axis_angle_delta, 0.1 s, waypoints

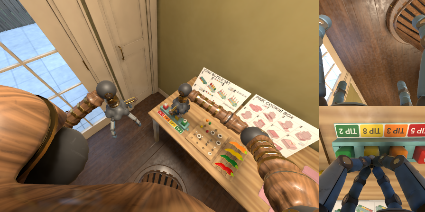R 606 10 118, 0 0 -100, 97 25 0, 13, tips 0 -16 180, 16 0 180, 0 16 180, -16 0 179. L 365 340 268, -1 0 -100, 0 -100 0, 195, tips 0 110 179, 110 0 179, 0 -110 179, -110 0 179. Base. Camera 104 23 935, 53 16 -83, 29 -96 0

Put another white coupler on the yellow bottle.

right position: 0.0 0.0 0.4; rotation: -0.47 0.88 -0.01 0.1; gripper: 2.2; thumb: 0.0 -0.7 -0.1; index: 0.7 0.0 0.0; middle: 0.0 0.8 -0.1; ring: -0.7 0.0 0.0
left position: 0.0 0.0 0.0; rotation: 0.65 -0.76 -0.02 0.1
base: 0.0 0.0 0.0
